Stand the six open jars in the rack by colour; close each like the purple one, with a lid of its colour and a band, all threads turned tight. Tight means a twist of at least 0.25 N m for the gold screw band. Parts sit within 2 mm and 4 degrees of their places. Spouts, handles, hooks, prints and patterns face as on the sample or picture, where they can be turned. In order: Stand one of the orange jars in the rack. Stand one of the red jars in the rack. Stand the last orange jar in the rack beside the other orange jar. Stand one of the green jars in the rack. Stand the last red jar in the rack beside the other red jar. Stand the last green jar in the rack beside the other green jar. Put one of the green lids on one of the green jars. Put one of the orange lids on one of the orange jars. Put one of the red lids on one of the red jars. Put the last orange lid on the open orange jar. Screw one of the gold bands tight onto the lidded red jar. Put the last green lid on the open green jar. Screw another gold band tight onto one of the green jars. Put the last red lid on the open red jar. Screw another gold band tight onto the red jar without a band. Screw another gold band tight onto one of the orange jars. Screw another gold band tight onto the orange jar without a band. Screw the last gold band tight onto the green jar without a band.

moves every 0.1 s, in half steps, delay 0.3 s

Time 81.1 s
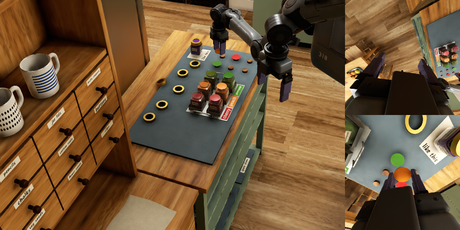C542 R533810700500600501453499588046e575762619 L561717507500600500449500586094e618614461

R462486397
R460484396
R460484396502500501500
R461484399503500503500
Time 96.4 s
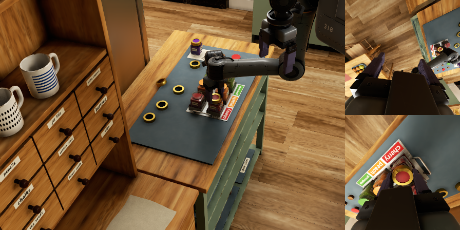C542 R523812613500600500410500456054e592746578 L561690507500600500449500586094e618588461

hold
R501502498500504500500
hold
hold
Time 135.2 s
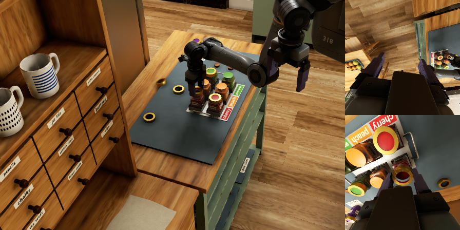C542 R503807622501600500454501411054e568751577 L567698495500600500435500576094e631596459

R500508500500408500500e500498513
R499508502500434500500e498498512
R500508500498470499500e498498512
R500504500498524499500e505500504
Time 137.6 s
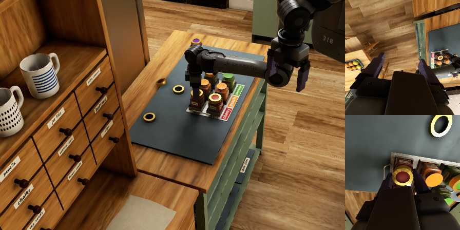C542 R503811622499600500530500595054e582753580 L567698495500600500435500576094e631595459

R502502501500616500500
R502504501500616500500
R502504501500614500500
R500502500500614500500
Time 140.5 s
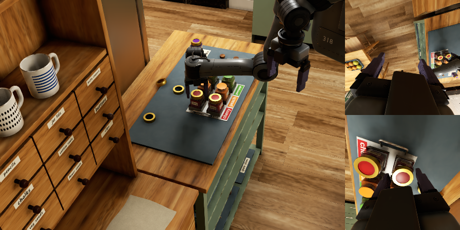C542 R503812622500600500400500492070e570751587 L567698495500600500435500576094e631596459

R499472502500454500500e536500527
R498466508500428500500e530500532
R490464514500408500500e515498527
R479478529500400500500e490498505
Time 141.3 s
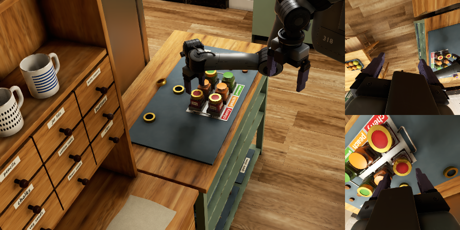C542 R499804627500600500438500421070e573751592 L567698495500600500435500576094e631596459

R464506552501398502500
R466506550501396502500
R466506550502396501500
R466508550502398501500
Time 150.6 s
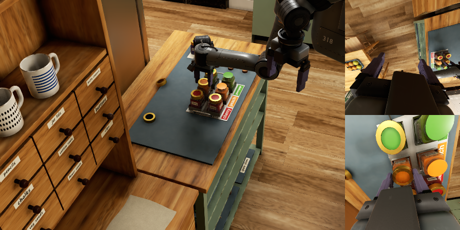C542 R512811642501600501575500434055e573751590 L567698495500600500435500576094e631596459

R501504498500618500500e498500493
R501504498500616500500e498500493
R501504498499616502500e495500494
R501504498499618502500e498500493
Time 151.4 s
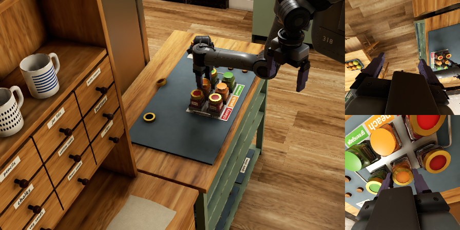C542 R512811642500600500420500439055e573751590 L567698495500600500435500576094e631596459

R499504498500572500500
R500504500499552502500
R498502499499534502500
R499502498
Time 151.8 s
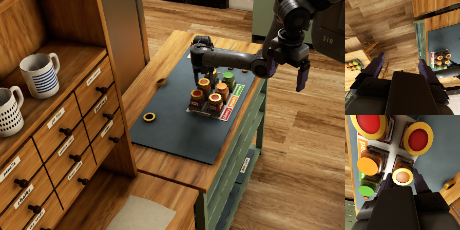C542 R512811642500600500400500501055e570751591 L567698495500600500435500576094e631596459

hold
hold
R500500500500500500500
hold
hold
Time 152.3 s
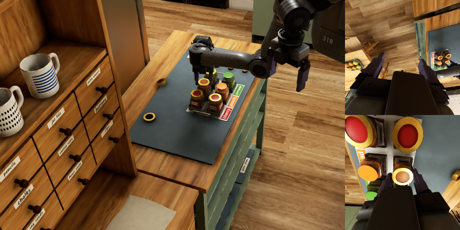C542 R512811642500600500401500514054e569750591 L567698495500600500435500576094e631596459

hold
R501500498500500500516
hold
hold
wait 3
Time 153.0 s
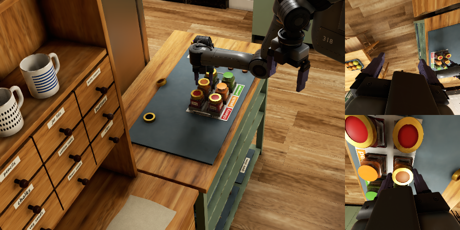C542 R512811642500600500401500514054e569750590 L567698495500600500435500576094e631596459

R498492501500498500500
R496470501500488500500
R485454508500472500500
R459450525500454500500e498488543
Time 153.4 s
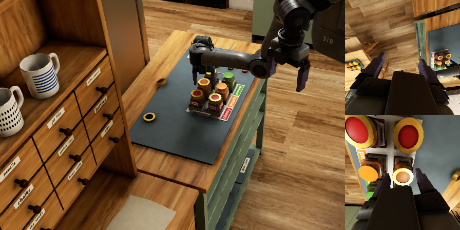C542 R512811642500600500401500514070e570750592 L567698495500600500435500576094e631596459

R430450540499442502500e455484524
R415456548499440502500e426474518
R411464553500442500500e408464516
R411466553502442501500e404456515
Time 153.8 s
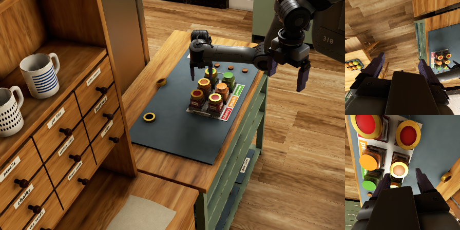C542 R505802646500600500401500487070e569748602 L567698495500600500435500576094e631596459

R409466552501442502500
R409466554501442502500
R411466553501442502500
R414466552504444501500
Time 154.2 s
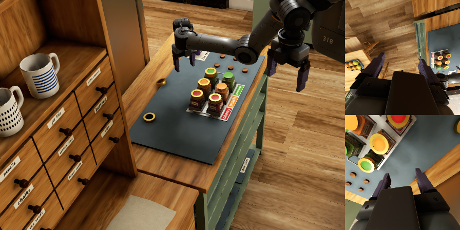C542 R486793657500600500417500444070e548738606 L567698495500600500435500576094e631596459

R422472546504450501500
R440478534501462502500
R464486523501476502500
R485496510
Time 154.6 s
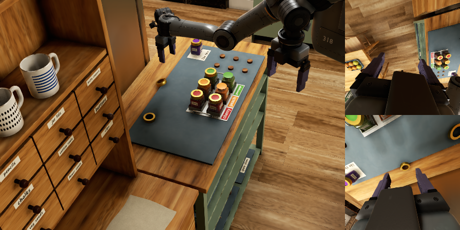C542 R466786669499600500448500414070e531720612 L567698495500600500435500576094e631596459

hold
hold
hold
R500502500 L500502500
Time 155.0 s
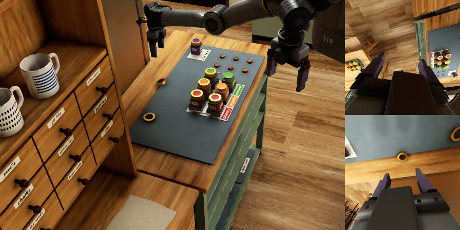C542 R460783673498600501462500408070e527713615 L567698495500600500435500576094e631596459

R500510500e504514501 L500510500e500510500
R500522500e504528501 L500522500e500524500
R502536501e500536500 L502534501e500536500
R500544500e498538501 L500544500e498542499
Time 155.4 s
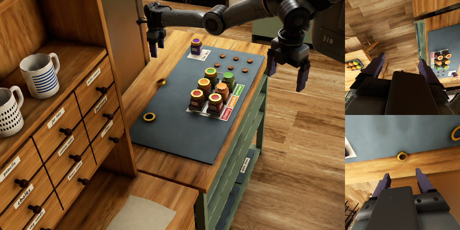C542 R459784673498600501461500408070e527714615 L567698495500600500435500576094e631596459

R500552500e498538501 L500554500e494544498
R500548500e499538502 L500548500e496542499
R500540500e500538500 L500540500e500540500
R500538500e500540500 L500538500e502538501
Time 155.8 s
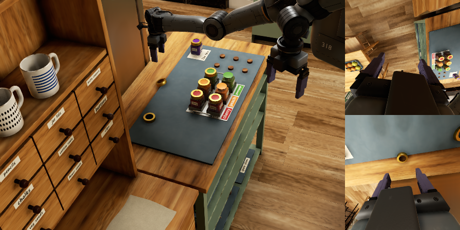C542 R460793673498600501461500408070e527722615 L567707495500600500435500576094e630605459

R500538500e500540500 L500538500e500538500
R500536500e502540501 L500536500e502538501
R500536500e500540500 L500536500e502538501
R500540500e500538500 L500540500e500540500
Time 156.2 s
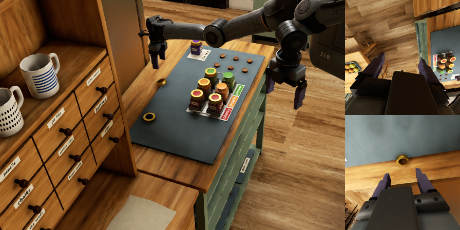C542 R460802673498600501461500408070e527731615 L567717495500600500435500576094e630614459

R500540500e500538500 L500538500e500540500
R500536500e500540500 L500536500e502540501
R500538500e500540500 L500538500e502540501
R500540500e502542501 L500540500e500540500
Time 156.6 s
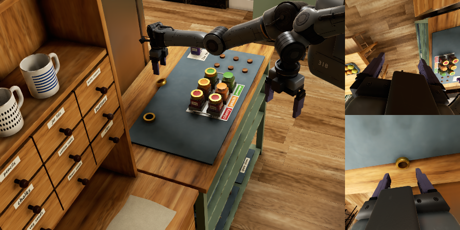C542 R460811672498600501461500408070e527740616 L567726495500600500435500576094e630623459

R500532500e502542501 L500532500e504538501
R500518500e502534499 L500518500e506526502
Re502514501 Le504510501
hold
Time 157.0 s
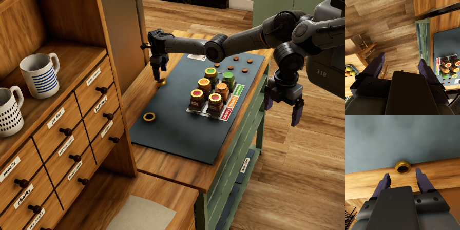C542 R460820673498600501461500408070e527749615 L567734495500600500435500576094e630632459

hold
hold
hold
R498516501500494500500
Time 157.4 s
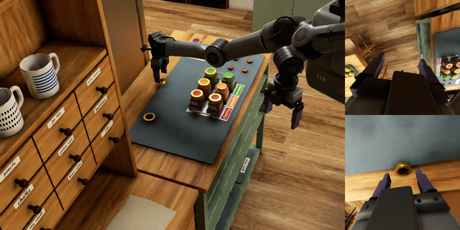C542 R460821673498600501461500408070e527751615 L567735495500600500435500576094e631633459

R495532503500488500500
R496534501
R498526499500496500500
R498514499
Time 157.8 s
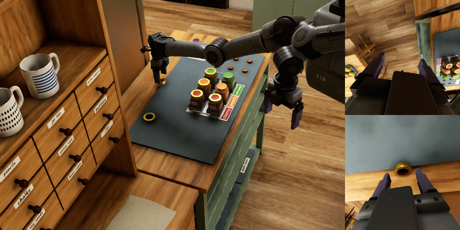C542 R459824673498600501466500406070e527749616 L567735495500600500435500576094e631633459

hold
hold
hold
R502502499500500500473
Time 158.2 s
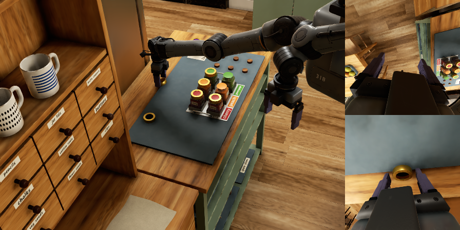C542 R459828673498600501467500406070e526746618 L567735495500600500435500576094e631633459

hold
hold
hold
hold
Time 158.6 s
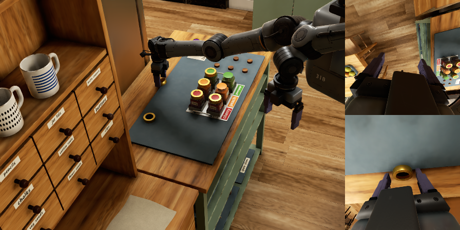C542 R459828673498600501467500406070e526746618 L567735495500600500435500576094e631633459

hold
R500498500
R499488502
R500480500
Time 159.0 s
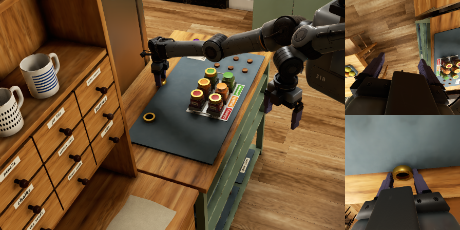C542 R459828673498600501467500406054e526746618 L567735495500600500435500576094e631633459

R501486498
hold
R500500500
hold
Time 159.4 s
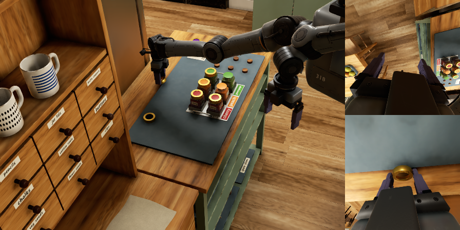C542 R459825673498600501467500406054e526748617 L567735495500600500435500576094e631633459

hold
R500492500e500494500 L500494500e500494500
R500480500e500480500 L500480500e500480500
R500466500e499464502 L498466499e500466500
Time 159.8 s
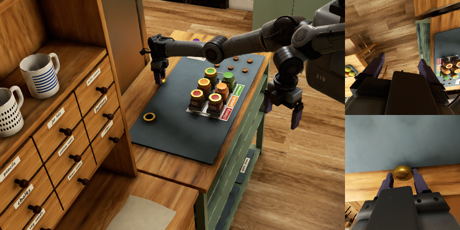C542 R459825673498600501467500406054e526748617 L567735495500600500435500576094e631633459

R500456500e500460500 L498454499e502458501
R500446500e502464499 L500446500e506456502
R501452498e502462499 L502452501e504458501
R500458500e500458500 L500458500e500458500
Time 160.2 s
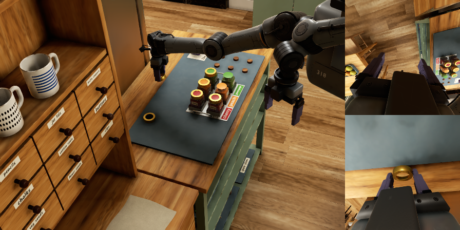C542 R459818673498600501467500406054e526742617 L567728495500600500435500576094e631626459

R500460500e499458502 L500460500e498460499
R500458500e500458500 L500460500e500460500
R500458500e500460500 L500460500e500460500
R500460500e500460500 L500460500e500460500
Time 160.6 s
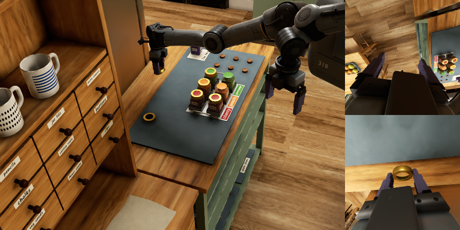C542 R459807673498600501467500406054e526733616 L567718495500600500435500576094e632617459

R500462500e499458502 L500462500e500460500
R500464500e499458502 L500462500e498460499
R500470500e499456504 L500470500e494462500
R500482500e499466504 L500482500e494474500
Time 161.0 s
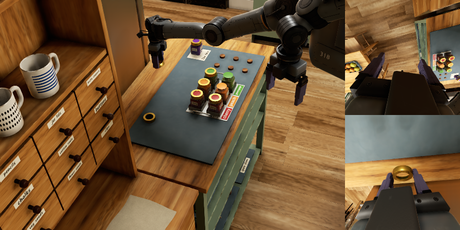C542 R459798673498600501467500406054e526724616 L567709495500600500435500576094e632608459

R500494500
hold
hold
hold
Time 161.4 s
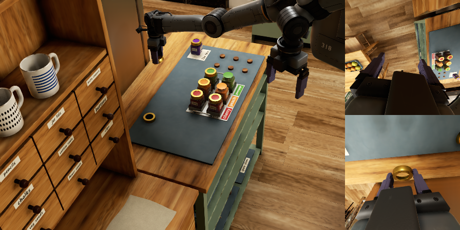C542 R459794673498600501467500406054e526717617 L567704495500600500435500576094e631602459

hold
R519502493497488503500
R540506485494474507500
R570516475491458510500
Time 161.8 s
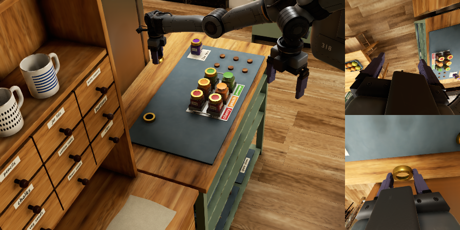C542 R459794673498600501467500406054e526717617 L567704495500600500435500576094e631602459

R586516469489446516500
R595516468489440517500
R598516466490438520500
R597516468493438523500
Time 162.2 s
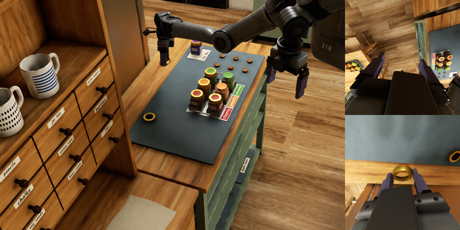C542 R472796668490599493497493400054e540738608 L567704495500600500435500576094e631602459

R598518466495440524500
R595516468495442524500
R586514469497446524500
R566510476499460518500
